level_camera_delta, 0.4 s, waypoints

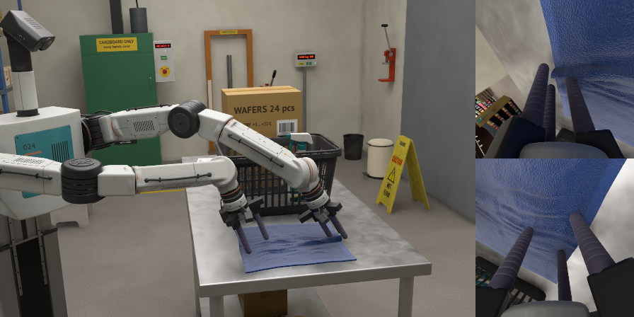R 25 646 1455, 35 93 5, -34 18 -92, 70. L 294 646 1491, 50 87 6, -86 50 -12, 32. Camera 668, -1 25 97, 100 3 0

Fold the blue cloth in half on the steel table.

R493506498499498500480 L494504498499499500476
